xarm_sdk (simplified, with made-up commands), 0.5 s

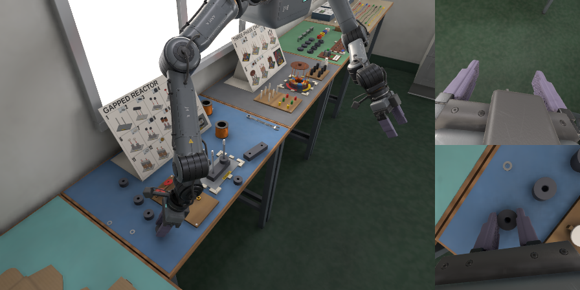R 175 -779 20, -28 -38 -88, -80 60 0, 32. L 563 0 175, 71 0 -71, 0 -100 0, 94. Base. Camera 647 -1016 799, -52 54 -66, 73 68 -1
right.set_servo_cartesian([175.2, -779.4, 20.2, -180.0, -28.3, -126.7])
right.set_gripper_position(285)
left.set_servo_cartesian([563.3, 0.0, 174.7, -179.7, -44.9, -0.1])
left.set_gripper_position(850)
base.move(0.0, 0.0, 0.0)

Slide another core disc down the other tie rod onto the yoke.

right.set_servo_cartesian([173.6, -771.8, 46.9, -179.5, -27.4, -129.4])
right.set_gripper_position(246)
left.set_servo_cartesian([563.1, 0.1, 174.8, -179.7, -44.9, -0.1])
